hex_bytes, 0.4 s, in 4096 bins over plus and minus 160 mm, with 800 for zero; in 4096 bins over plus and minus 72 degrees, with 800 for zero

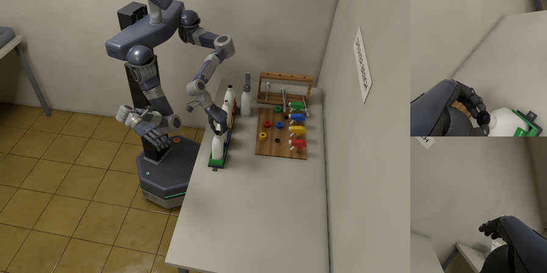R -201 1022 971, 54 65 -54, 46 -76 -46, 96, tips 15 -12 123, 21 106 124, 4 106 125, -13 107 122, -28 104 102. L 31 1128 1162, 3 100 -1, -85 4 53, 17, tips 15 -31 124, 24 -65 125, 6 -61 125, -10 -43 56, -22 -42 51. Base. Camera 1331, -2 71 71, 100 3 0

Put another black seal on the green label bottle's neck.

80080080080080080000080080080080080080080080080080080080080080080080180282B7EF7FC7FAF92800800800800800800800800800800800800800800800800800800
